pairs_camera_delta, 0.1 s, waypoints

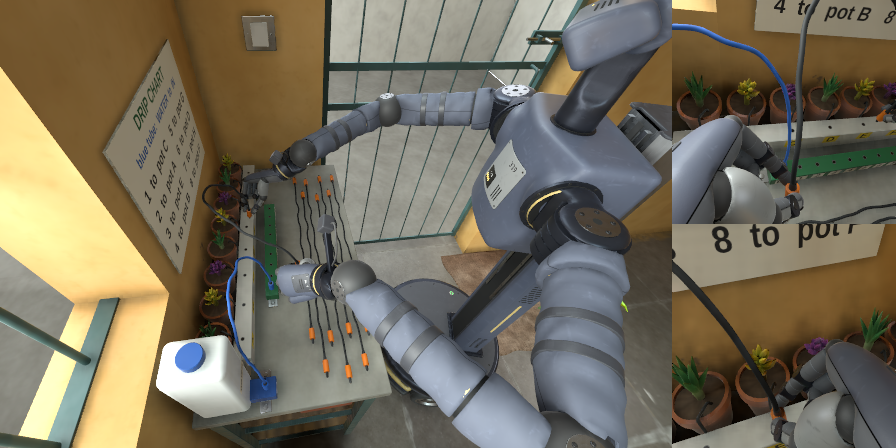R -246 -43 856, -31 93 21, -90 -35 25, 0, tips 11 37 123, 17 58 126, 7 45 63, -10 43 56, -22 42 51. L -84 92 667, -4 -7 100, 97 -26 2, 1, tips 16 -35 124, 16 -59 126, 7 -45 62, -10 -43 56, -22 -42 51. Base. Camera 751, 6 -66 -75

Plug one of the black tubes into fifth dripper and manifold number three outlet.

R: position x=-14 y=+14 z=+11 rotation rx=+0.3 ry=-0.4 rz=+0.6 grip=+1 thumb thumb_x=+11 thumb_y=+27 thumb_z=-12 index index_x=+4 index_y=-31 index_z=-15 middle middle_x=+0 middle_y=+0 middle_z=+0 ring ring_x=+0 ring_y=+0 ring_z=+0 little little_x=+1 little_y=-1 little_z=+0 | L: position x=-7 y=-1 z=-1 rotation rx=+0.0 ry=-0.4 rz=+0.3 grip=-1 thumb thumb_x=+2 thumb_y=-15 thumb_z=-5 index index_x=+3 index_y=+15 index_z=-5 middle middle_x=+0 middle_y=+0 middle_z=+1 ring ring_x=+0 ring_y=+0 ring_z=+0 little little_x=+1 little_y=+1 little_z=+1 | base forward=+0 left=+0 turn_left=+0.0
